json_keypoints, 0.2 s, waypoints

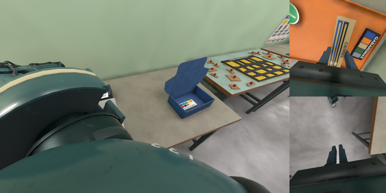R 427 -266 262, 0 0 -100, 35 94 0, 9. L 48 783 62, 1 3 -100, 36 93 3, 43. Base. Head 48 46. Camera 83 60 557, 46 51 -72, 74 -67 0
{"right": {"points": [427.3, -266.1, 381.8, 422.2, -279.9, 261.8, 432.3, -252.5, 261.8]}, "left": {"points": [47.3, 779.7, 181.7, 59.6, 812.3, 62.5, 36.9, 753.3, 60.9]}, "base": [0.0, 0.0, 0.000], "head": [0.836, 0.804]}

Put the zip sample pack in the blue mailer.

{"right": {"points": [427.5, -266.1, 382.0, 422.3, -280.1, 262.0, 432.5, -252.4, 262.0]}, "left": {"points": [64.4, 752.3, 207.7, 75.3, 781.2, 88.4, 55.3, 729.5, 87.0]}, "base": [0.0, 0.1, 0.000]}
